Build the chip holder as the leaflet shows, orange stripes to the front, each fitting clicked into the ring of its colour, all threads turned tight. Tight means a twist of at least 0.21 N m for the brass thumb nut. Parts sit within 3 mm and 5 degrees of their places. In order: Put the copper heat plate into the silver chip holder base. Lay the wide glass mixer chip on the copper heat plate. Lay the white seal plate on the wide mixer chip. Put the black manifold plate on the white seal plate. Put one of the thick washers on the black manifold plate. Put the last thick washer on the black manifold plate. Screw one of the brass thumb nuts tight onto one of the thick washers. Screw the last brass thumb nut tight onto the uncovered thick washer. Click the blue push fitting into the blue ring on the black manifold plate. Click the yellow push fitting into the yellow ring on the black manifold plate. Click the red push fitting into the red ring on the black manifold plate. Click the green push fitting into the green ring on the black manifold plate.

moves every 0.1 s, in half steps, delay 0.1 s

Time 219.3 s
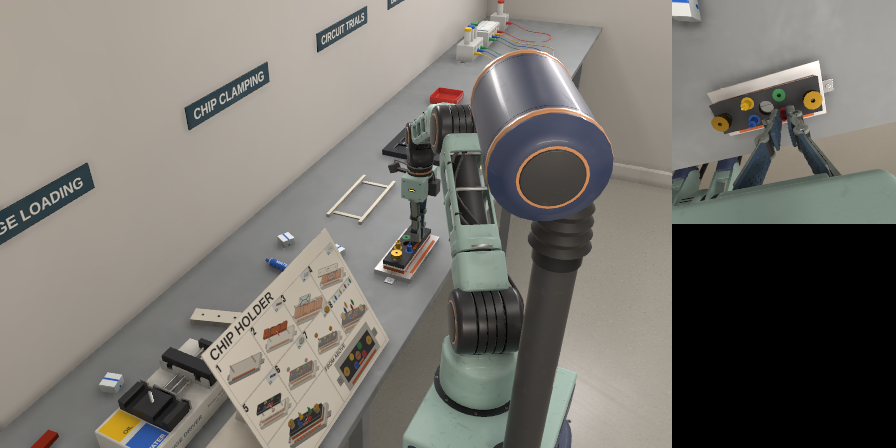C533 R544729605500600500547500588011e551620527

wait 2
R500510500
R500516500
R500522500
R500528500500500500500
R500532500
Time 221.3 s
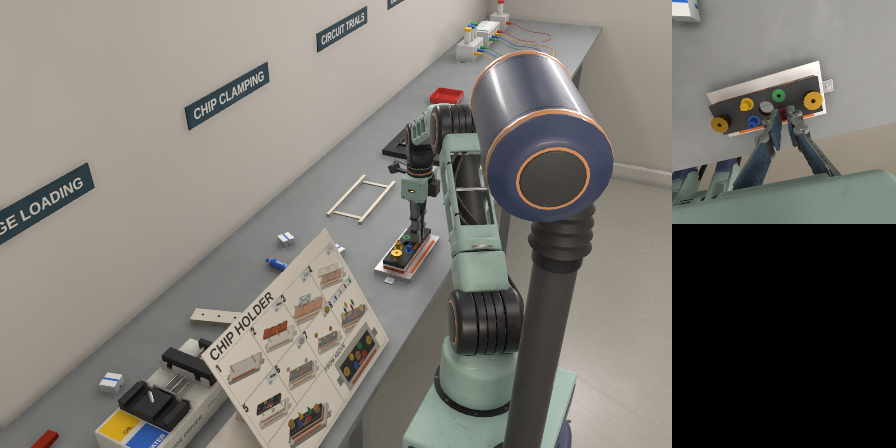C533 R544729605500600500547500588011e551620527

hold
hold
R500498500500500500513
R500500500
hold
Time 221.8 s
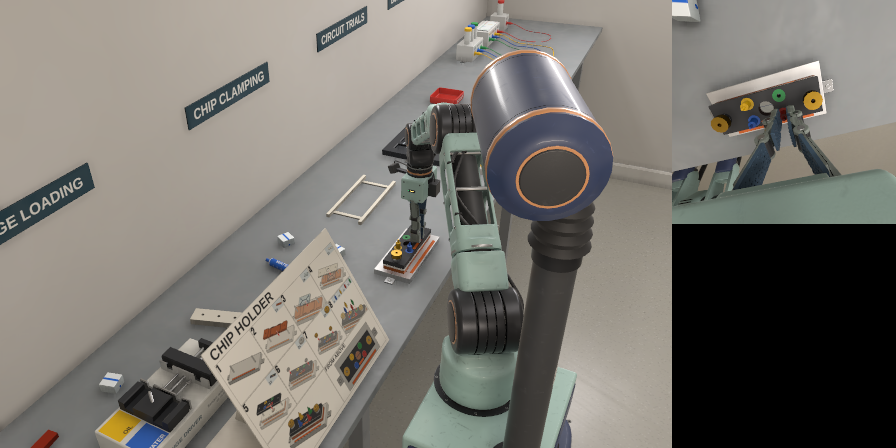C533 R544729605500600500547500588014e551620527

hold
hold
hold
R498468498
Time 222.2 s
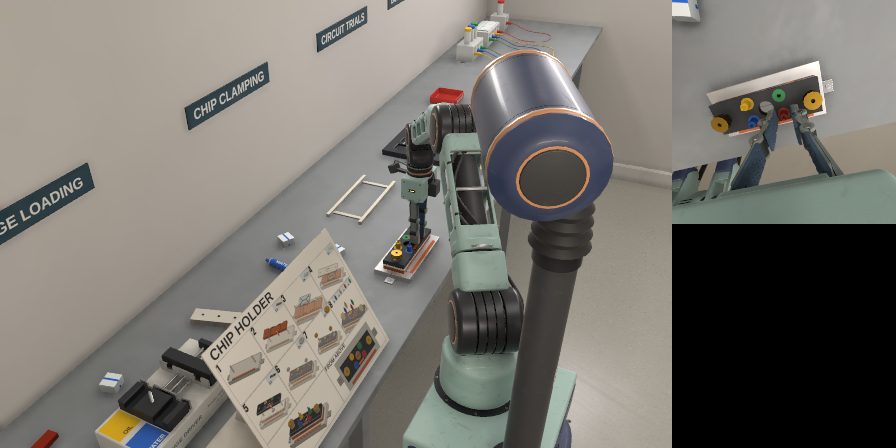C533 R544729605500600500547500588024e551620527

R490438497500500500504
R461436487
R428458476
R407480468
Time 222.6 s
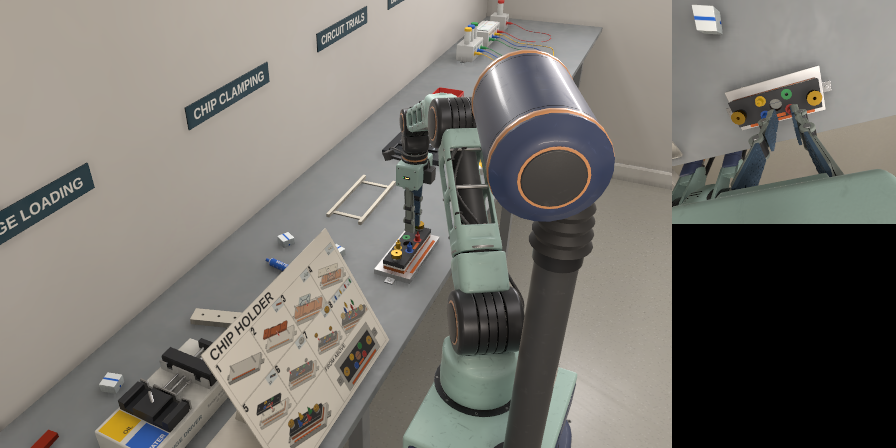C533 R539718603500600501547499588024e550615523

R401494467
R401500465
R399502465
R399500465
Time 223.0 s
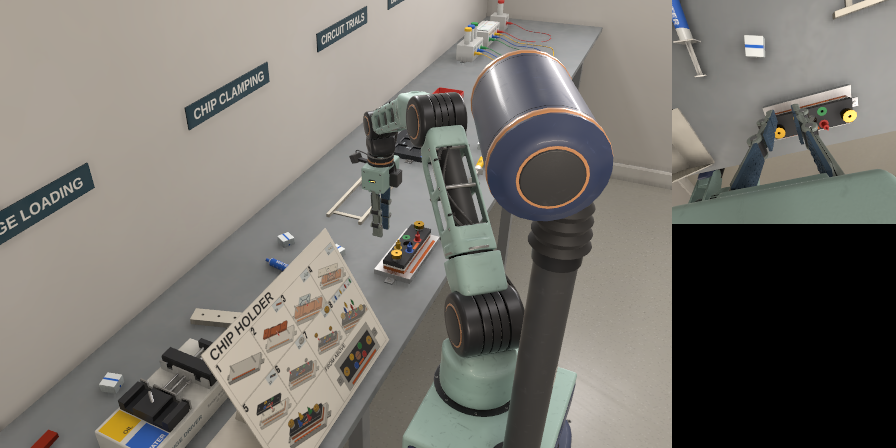C533 R517717596500600500547499588028e540611519

R397500465
R399500467
R401500465
R400500461
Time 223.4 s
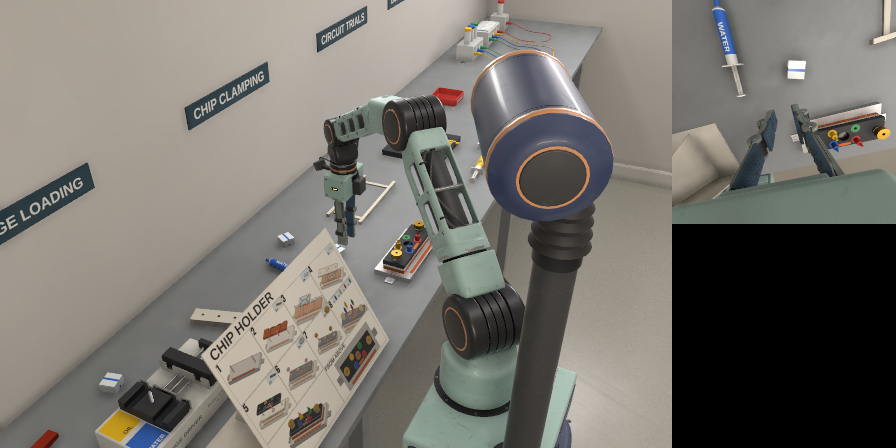C533 R495717588500600500547499588028e530611516

R402502454
R407502446
R412500439
R420498433
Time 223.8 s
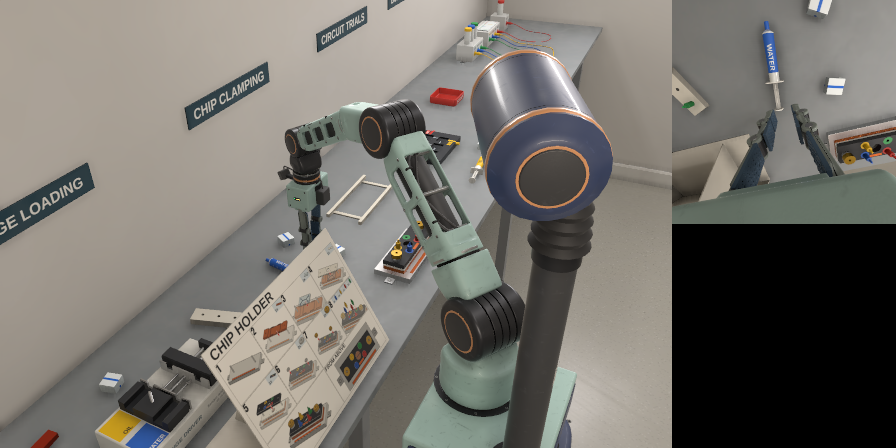C533 R474717577500600500547500588028e520611512

R425500424
R429500420
R433500418
R435500417
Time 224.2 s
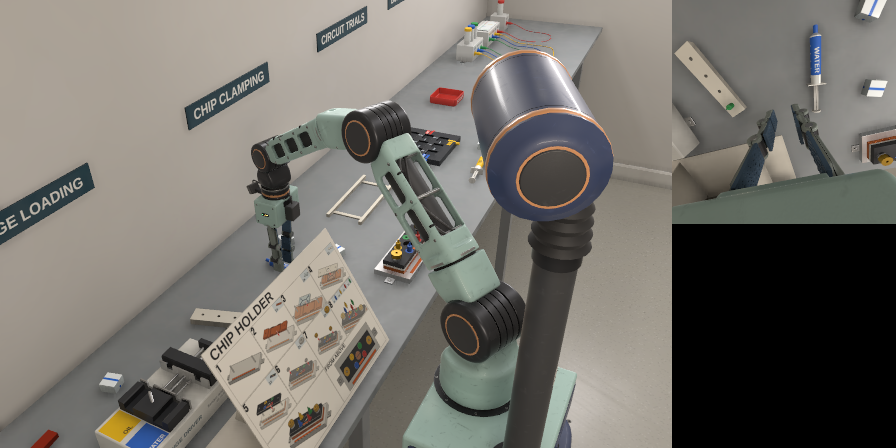C533 R458717561500600500547500588028e513609504

R434502415
R439514421
R444528429
R464544453
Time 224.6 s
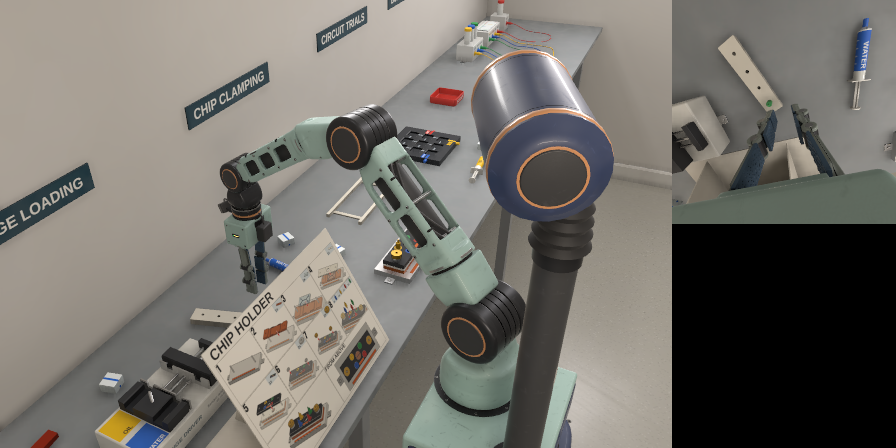C533 R444719543500600500547500588028e507607496

R482550479
R496534496
R500510500
R502498500500500500500
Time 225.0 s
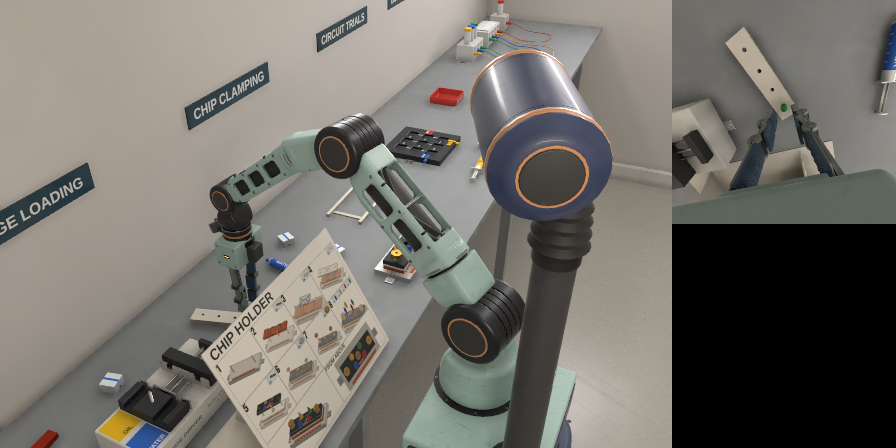C533 R440727538500600500547500588028e502611496

hold
R500504500
R498518500
R498534500
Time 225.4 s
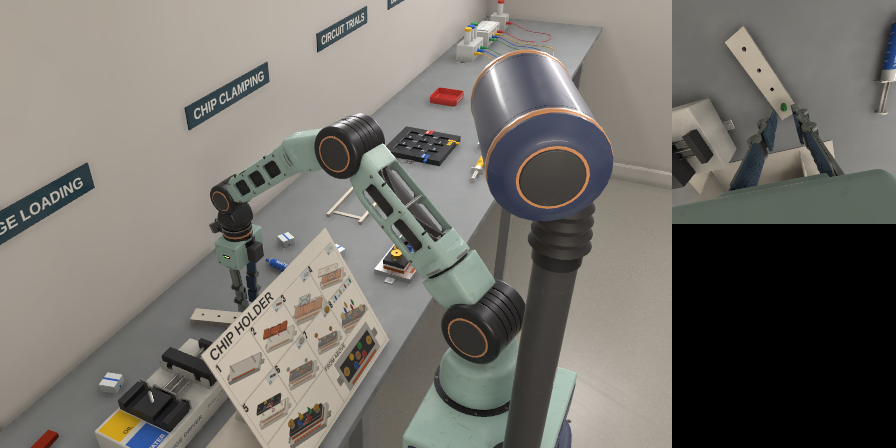C533 R440727538500600500547500588028e502611496

R498538500
R500530500
R500524500
R500524500
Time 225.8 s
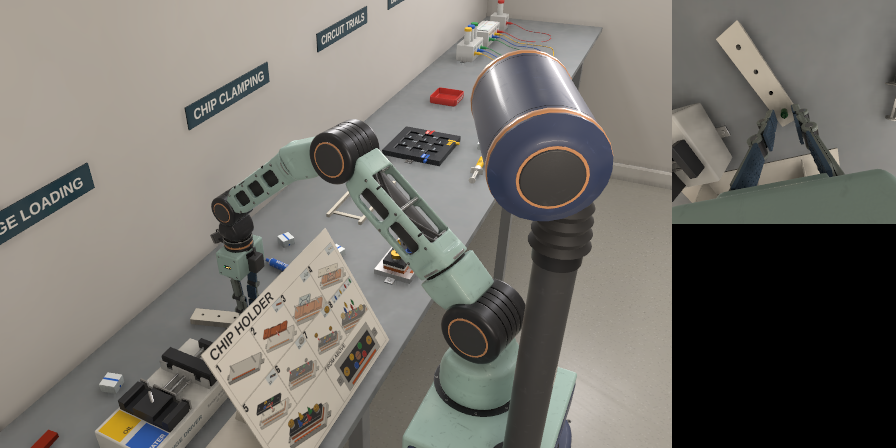C533 R440734538500600500548500588028e499614497

R500516500
hold
R500506500500500500472
hold
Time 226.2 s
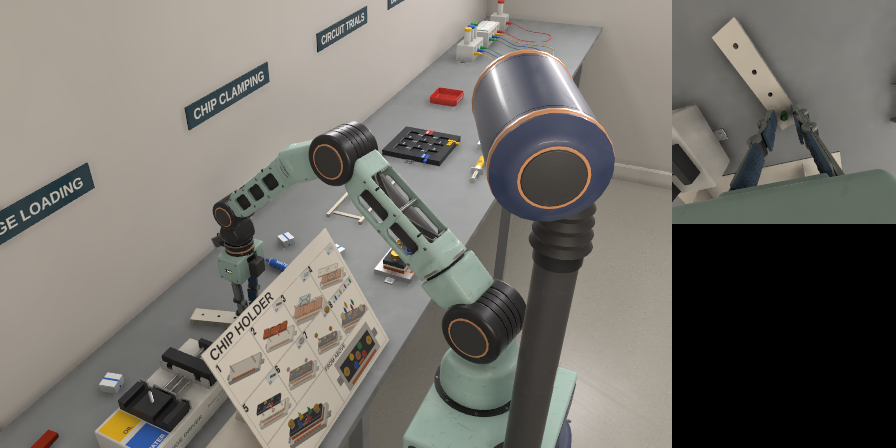C533 R440736538500600500547500588028e499616498

hold
hold
hold
hold
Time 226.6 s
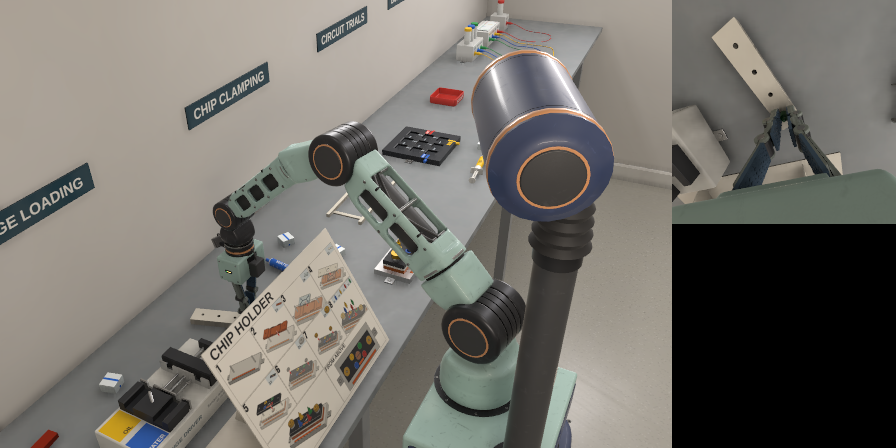C533 R440737538500600500547500588012e499616498

hold
hold
R502502500
hold
hold
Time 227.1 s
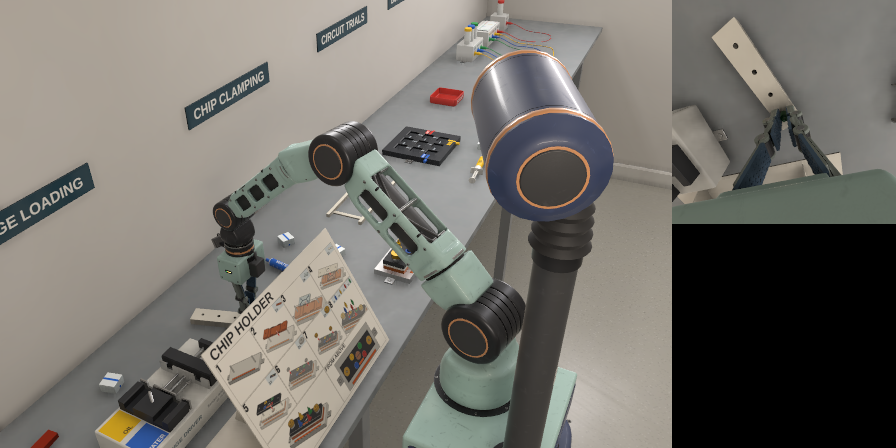C533 R440737538500600500547500588011e499615498

R502470500
R502436504
R511410515
R525410528
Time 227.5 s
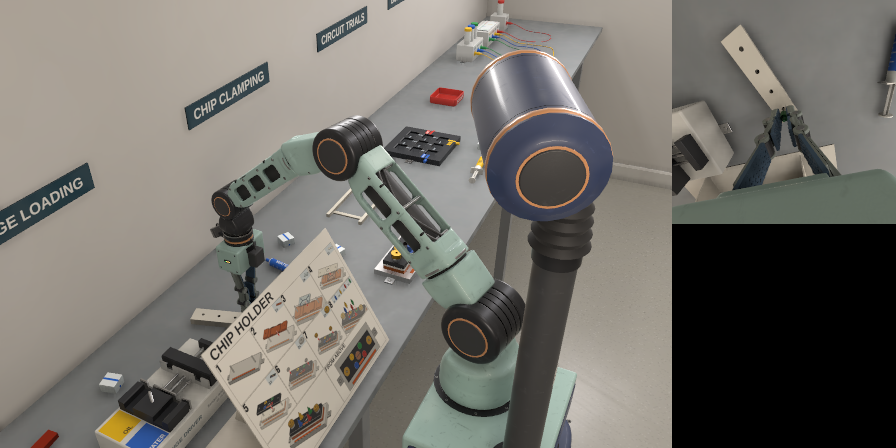C533 R441728539500600500547500588011e501612496

R543428550
R556454567
R565480579
R570492584
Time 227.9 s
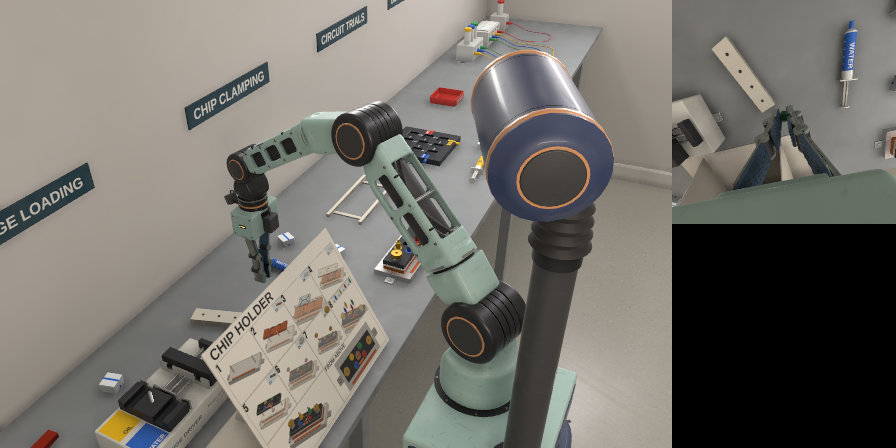C533 R450714551500600500547500588011e509606497

R572500584
R571502582
R573502580
R575500576e538514539
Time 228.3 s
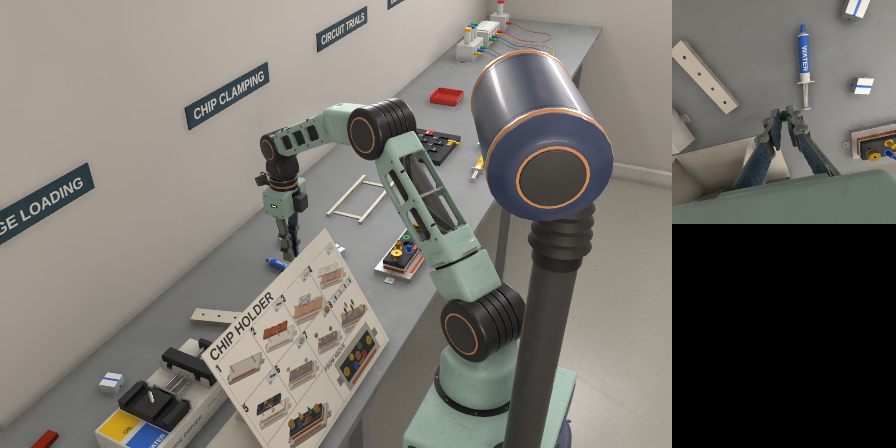C533 R466714569500600500547500588011e515608505

R581500571e539512537
R582500567
R588500565
R591500558
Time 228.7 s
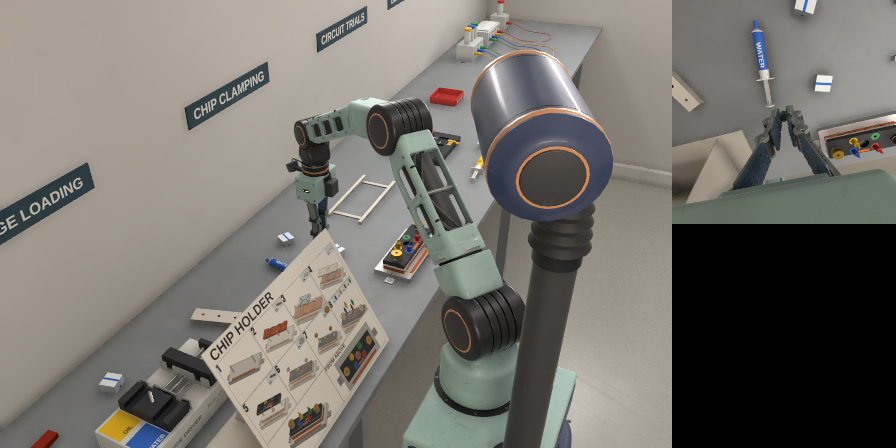C533 R484714584500600500547500588011e523611513

R593500552
R595500548
R598500544
R598500542
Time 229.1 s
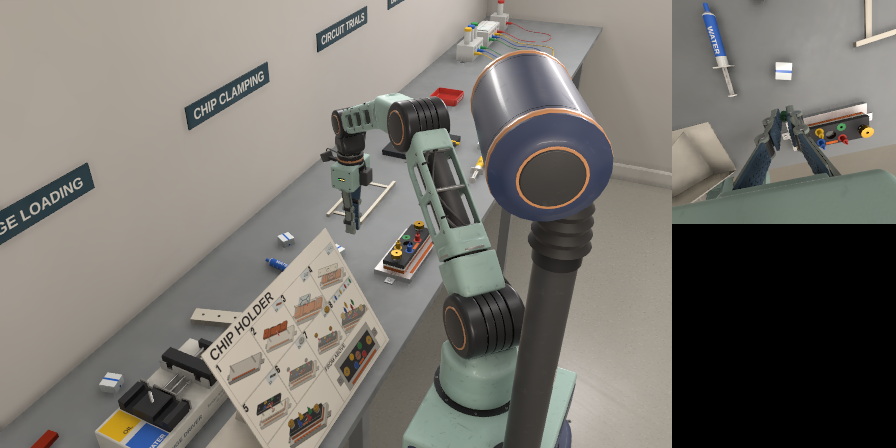C533 R504714596500600500547500588011e532613518

R600500541
R600502541
R598508540
R590516536
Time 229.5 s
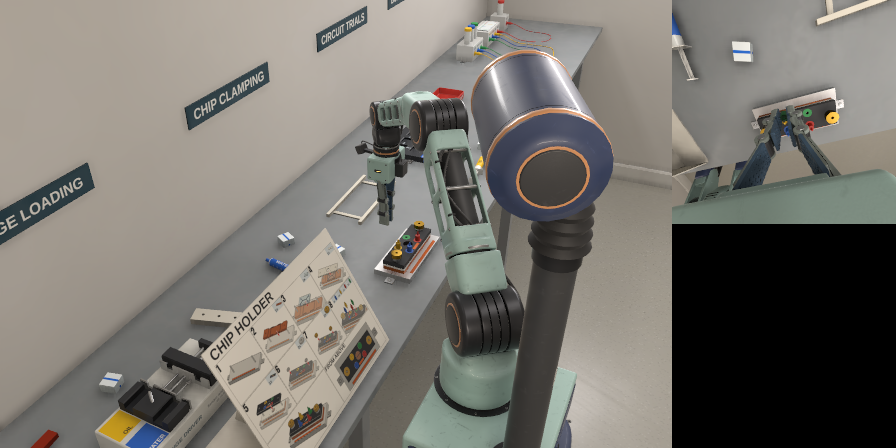C533 R526714605500600500547500588011e542615523

R562536523
R529546511
R508532503
R502510500500500500500
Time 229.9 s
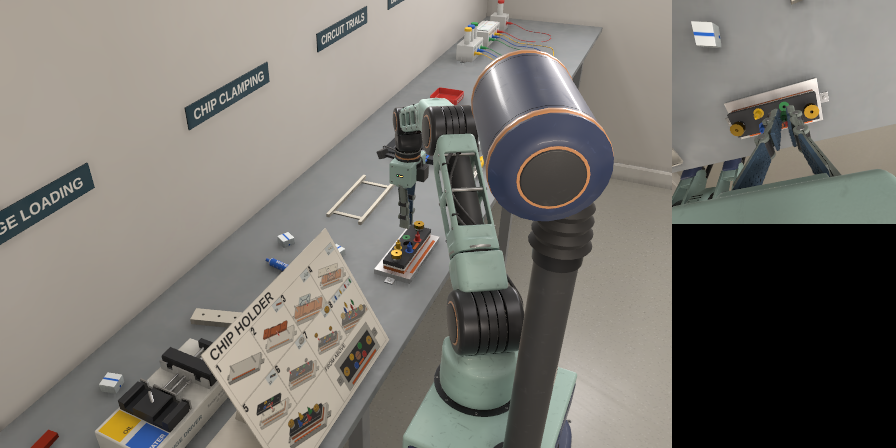C533 R537721609500600500547500588011e548620527

hold
hold
hold
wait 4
R500512500
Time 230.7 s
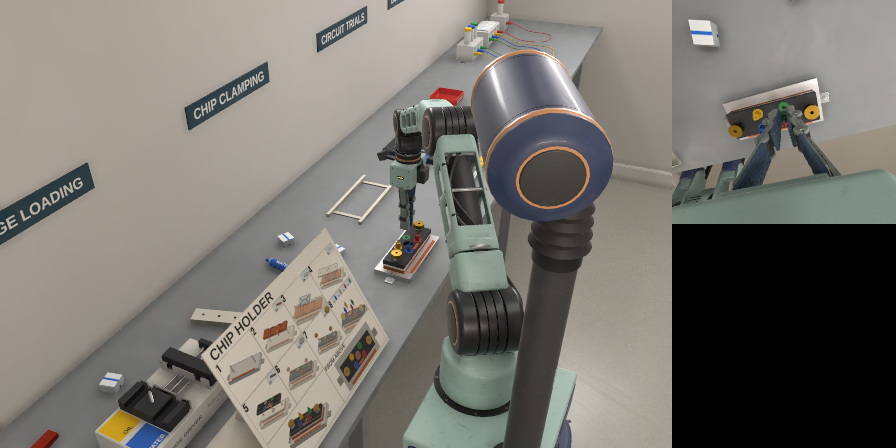C533 R537722609500600500547500588011e548621527

R500522500
R500520500
R500512500
R500510500
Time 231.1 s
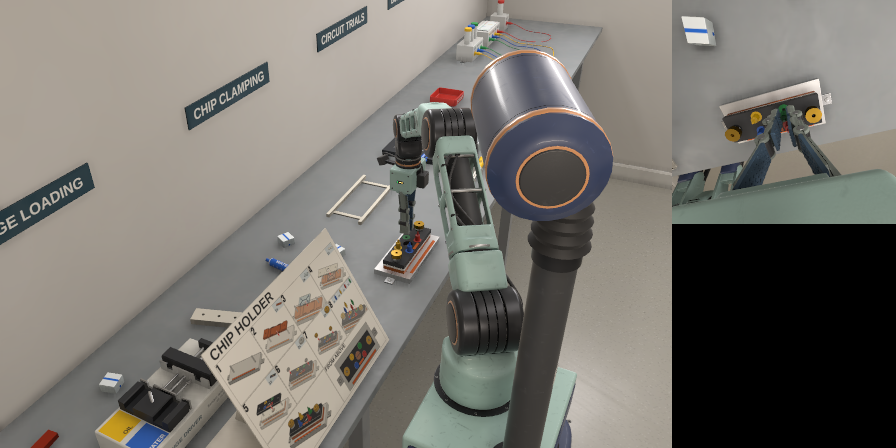C533 R537725609500600500547500588011e548622528

R500512500
R500516500
R500518500
R500512500
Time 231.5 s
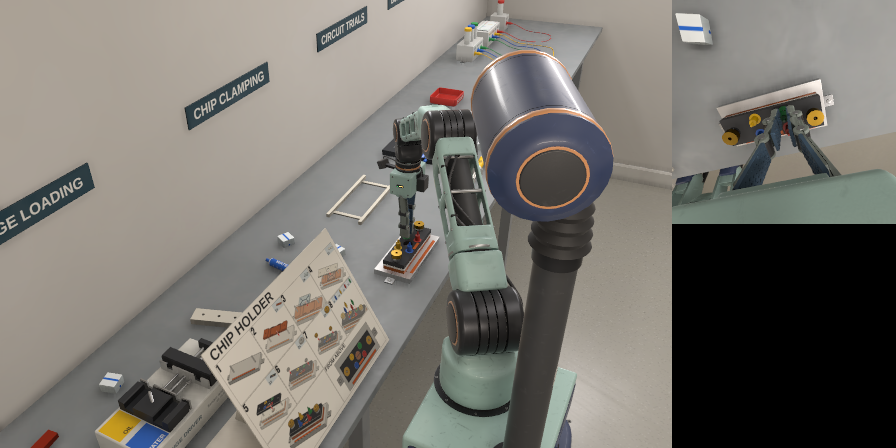C533 R537728609500600500547500588011e548623529

hold
R500500500
hold
R500502500
R500508500
R500516500
R500522500
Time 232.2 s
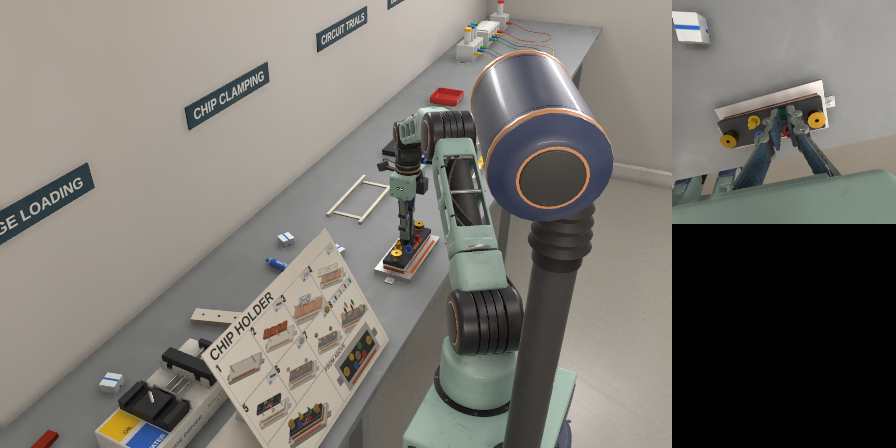C533 R537730609500600500547500588011e548624529

R500528500
R500530500
R500532500
hold
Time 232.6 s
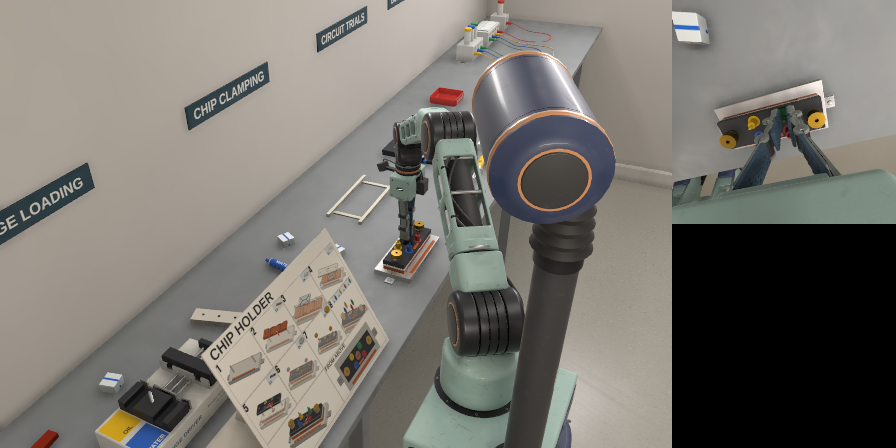C533 R537730609500600501547499588011e548624530

R500534498
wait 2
R500524498
R500516498
R500510498
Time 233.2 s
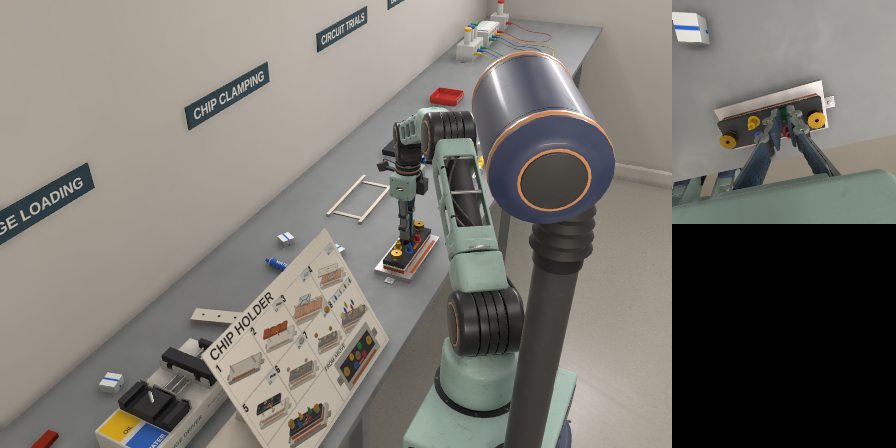C533 R537730609500600501547499588011e548624529

R500504498
R500500498
R500498500
R500498500
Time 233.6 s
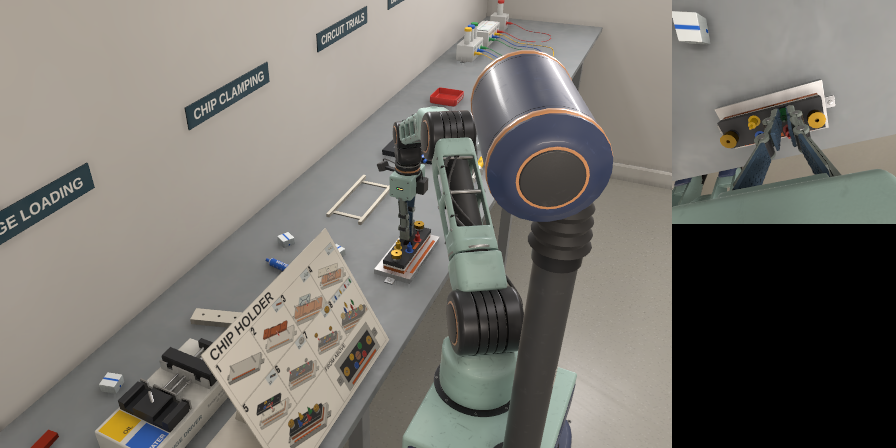C533 R537729609500600500547500588011e548624529

hold
hold
hold
R500502500500500500510
R500504500500500498509
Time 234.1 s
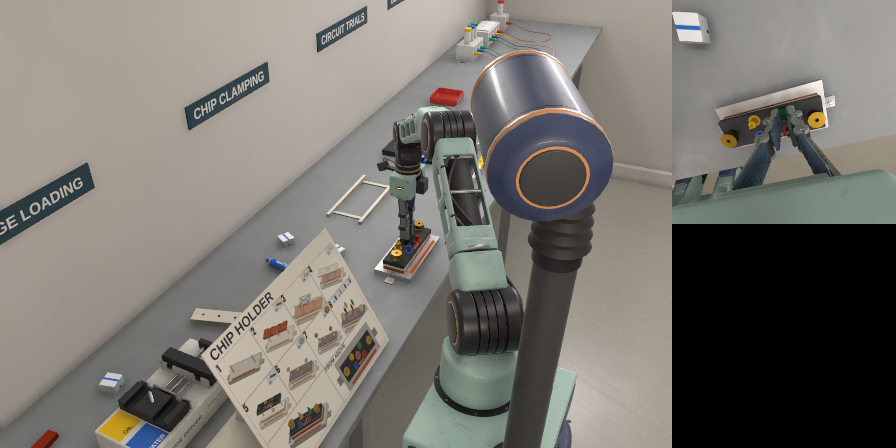C533 R537729609500600500547500588011e548624529

hold
hold
R500498500
R500492500
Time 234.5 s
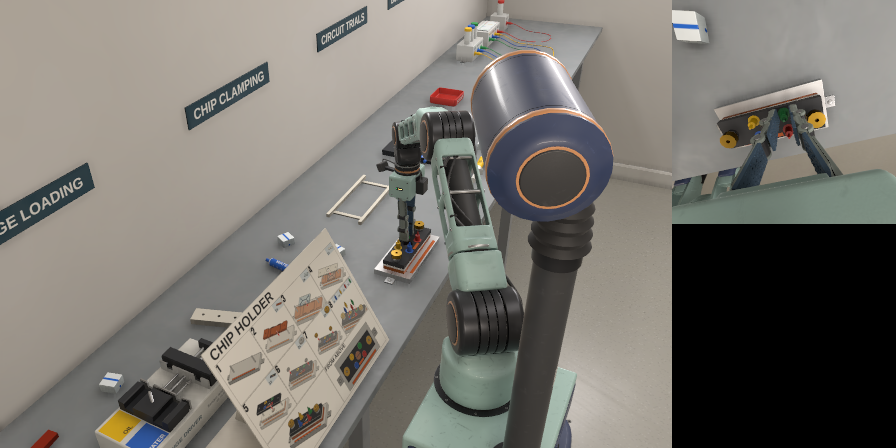C533 R537730609501600500547500588020e547624529

R500484500
R500482500
R500486500
R500492500
